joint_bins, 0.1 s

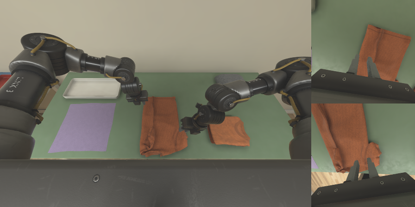R joints 81 35 -112 138 -59 -30 3, 328 -151 111, 5 29 -96, 2 -96 -29, 24. L joints 89 16 -112 105 -62 -17 -4, 499 88 112, 18 -11 -98, -1 -99 11, 24. Torso joints 815. Base. Head 0 57. Camera 120 0 697, 54 0 -84, 0 -100 0

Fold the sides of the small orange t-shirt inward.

131 128 128 123 126 130 124 56 127 131 129 138 129 128 134 56 128 128 128 128 128 128
